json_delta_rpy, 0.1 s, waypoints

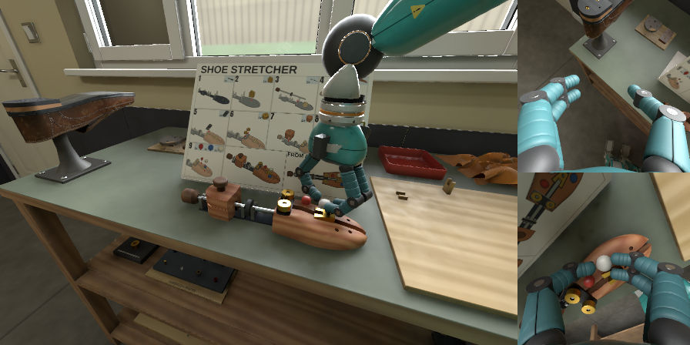R 471 -162 40, -1 0 -100, -86 -51 1, 18, tips 0 -19 130, 12 17 131, -12 16 131. L 507 349 259, 60 16 -79, 26 -97 0, 69, tips 0 44 145, 12 -43 147, -12 -43 147. Base. Head -7 28. Camera 197 -11 255, 88 -11 -46, -12 -99 0

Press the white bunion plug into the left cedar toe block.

{"right": {"position": {"x": -0.2, "y": 0.0, "z": -0.1}, "rotation": {"roll": 0.1, "pitch": -0.1, "yaw": -0.1}, "grip": 0.16, "thumb": {"thumb_x": 0.0, "thumb_y": 0.2, "thumb_z": 0.0}, "index": {"index_x": 0.0, "index_y": 1.8, "index_z": 0.1}, "middle": {"middle_x": 0.0, "middle_y": 1.8, "middle_z": 0.1}}, "left": {"position": {"x": 0.0, "y": -0.2, "z": 0.0}, "thumb": {"thumb_x": 0.0, "thumb_y": -0.1, "thumb_z": 0.0}, "index": {"index_x": 0.0, "index_y": -0.1, "index_z": 0.0}, "middle": {"middle_x": 0.0, "middle_y": -0.3, "middle_z": 0.0}}, "base": {"forward": 0.2, "left": 0.5, "turn_left": 0.0}, "head": {"pan": 0.8, "tilt": 0.0}}
